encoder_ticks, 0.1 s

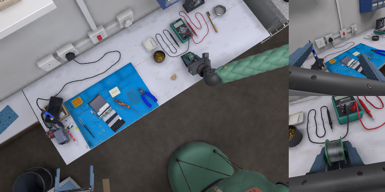R joints 102 51 -124 122 22 -64 -77, 789 -239 781, 81 -6 -59, -7 -100 0, 43. L joints -4 44 37 132 86 -55 139, 603 493 1032, 86 -50 -7, -48 -76 -43, 110. Torso joints 515. Camera 603 171 1804, 13 -8 -99, -54 -84 -1
3206,2627,641,3440,2303,1319,1171,43,2003,2545,2470,3546,3025,1424,3632,110,515

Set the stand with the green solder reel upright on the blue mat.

3224,2630,648,3448,2329,1314,1155,33,2003,2545,2470,3546,3025,1424,3631,110,515
